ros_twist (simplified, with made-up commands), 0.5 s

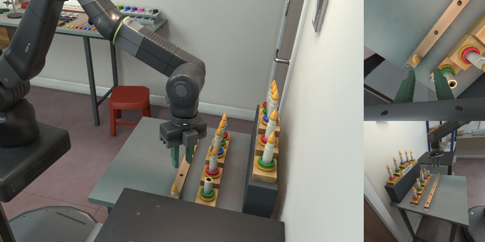R 69 -588 130, 0 0 -100, 77 -63 0, 30. Base. Camera -545 -816 680, 78 30 -54, 38 -93 4

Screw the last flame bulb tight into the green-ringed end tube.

twist: {linear: {x: -0.028, y: 0.022, z: -0.090}, angular: {x: 0.00, y: 0.00, z: 1.50}}
gripper: {position: 0.030}
cmd_vel: {linear: {x: 0.000, y: 0.000}, angular: {z: 0.000}}
